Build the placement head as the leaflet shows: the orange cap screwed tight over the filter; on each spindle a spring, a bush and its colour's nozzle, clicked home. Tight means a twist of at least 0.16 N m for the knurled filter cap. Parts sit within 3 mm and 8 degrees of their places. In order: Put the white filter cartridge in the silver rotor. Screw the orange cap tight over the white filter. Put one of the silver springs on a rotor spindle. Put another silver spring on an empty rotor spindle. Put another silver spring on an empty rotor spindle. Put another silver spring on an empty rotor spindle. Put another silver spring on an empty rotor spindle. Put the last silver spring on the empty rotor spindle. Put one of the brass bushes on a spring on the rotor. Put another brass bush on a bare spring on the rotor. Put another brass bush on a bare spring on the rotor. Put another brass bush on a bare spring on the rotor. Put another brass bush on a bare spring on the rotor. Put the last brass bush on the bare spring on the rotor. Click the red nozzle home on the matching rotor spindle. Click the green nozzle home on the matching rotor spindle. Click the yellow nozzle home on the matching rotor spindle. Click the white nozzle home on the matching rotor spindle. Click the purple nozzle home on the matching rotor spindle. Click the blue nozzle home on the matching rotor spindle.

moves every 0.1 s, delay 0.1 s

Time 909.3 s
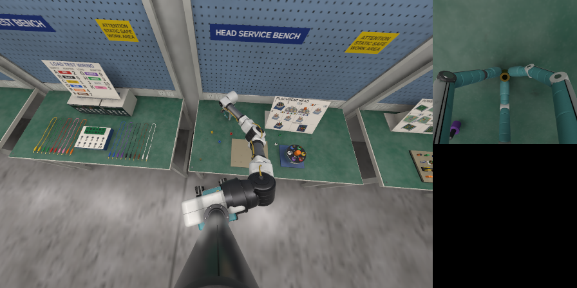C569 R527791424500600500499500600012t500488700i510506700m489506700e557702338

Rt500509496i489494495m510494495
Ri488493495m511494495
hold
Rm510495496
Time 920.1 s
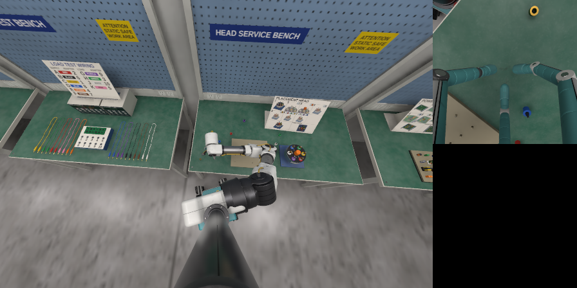C569 R486776333500600500476500597028t500479699i518510700m482510699e571721319

R439520483500498501500e448515502
R453527486
R467530490
R483529494501499500500
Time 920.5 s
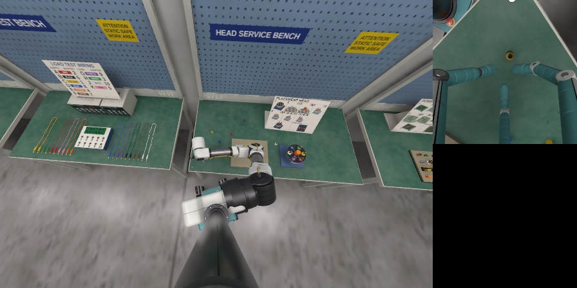C569 R468784328500600500474500597028t500479699i518510700m482510699e556725319

R492524496
R498515498
hold
R500502499500500501500
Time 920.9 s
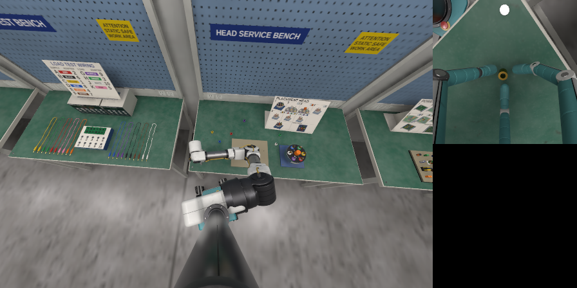C569 R465791327500600501474500596028t500479699i518510700m482510699e555727318

hold
hold
hold
hold
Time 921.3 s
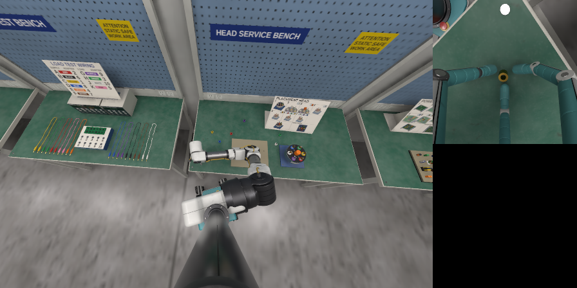C569 R465792327499600500474499596028t500479699i518510700m482510699e556727318

hold
R500499499
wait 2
R501500498
R501500498500499499500t500503500i497499500m502499500
R501500498t500505500i495497500m504498500
hold
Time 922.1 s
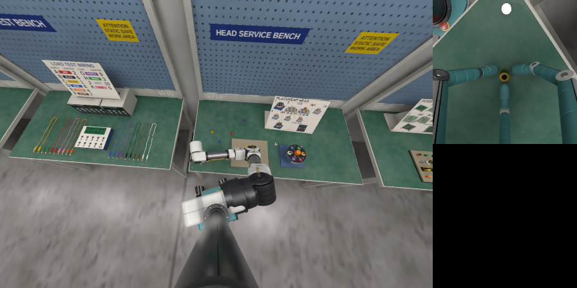C569 R465792327500600500473500596025t500481699i516509700m483510699e556727317

Rt500505500i495497500m504498500
Rt500505500i495497500m504498500
Rt500505500i495497500m504498500
Rt500505500i495497500m504498500
